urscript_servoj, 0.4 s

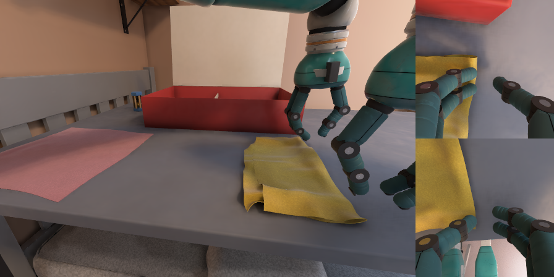R joints 110 72 -88 131 -90 73 -1, 384 -154 838, 0 4 -100, -9 -99 -4, 19, tips 0 -19 146, 12 18 146, -12 18 147. L joints 112 6 -67 43 -100 84 -27, 572 -154 838, 7 -11 -99, 5 -99 11, 20, tips 0 19 146, 12 -18 147, -12 -18 147. Torso joints 399. Base. Head 8 22. Camera 190 13 963, 92 13 -37, 14 -99 0
servoj([1.9224, 1.2494, -1.5362, 2.2885, -1.5715, 1.2677, -0.0226]) # right
rq_move(216) # right
set_thumb([0.000, -0.019, 0.146]) # right
set_index([0.012, 0.018, 0.146]) # right
set_middle([-0.012, 0.018, 0.147]) # right
servoj([1.9557, 0.1094, -1.1731, 0.7541, -1.7531, 1.4615, -0.4714]) # left
rq_move(215) # left
set_thumb([0.000, 0.019, 0.146]) # left
set_index([0.012, -0.018, 0.147]) # left
set_middle([-0.012, -0.018, 0.147]) # left
set_torso([0.399])
set_base([0.000, 0.000, 0.0000])
set_head([0.1380, 0.3838])

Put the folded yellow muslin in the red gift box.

servoj([1.9779, 1.2530, -1.5270, 2.2703, -1.5006, 1.3114, 0.1444]) # right
set_index([0.012, 0.018, 0.147]) # right
servoj([1.9480, 0.2003, -1.1482, 0.9201, -1.7416, 1.5075, -0.2118]) # left
set_middle([-0.012, -0.017, 0.147]) # left
